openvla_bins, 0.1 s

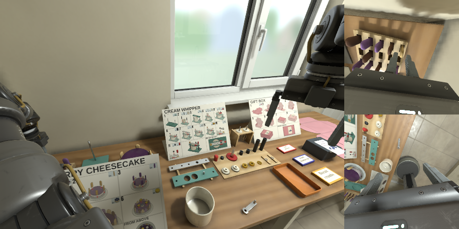R 306 37 332, 0 88 47, 77 30 -57, 110. L -653 217 692, 0 88 47, -13 -47 88, 22. Base. Camera 1358, 0 -88 -47

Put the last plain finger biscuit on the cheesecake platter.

128 128 128 128 128 128 255 128 133 131 128 128 128 50 128 128 128
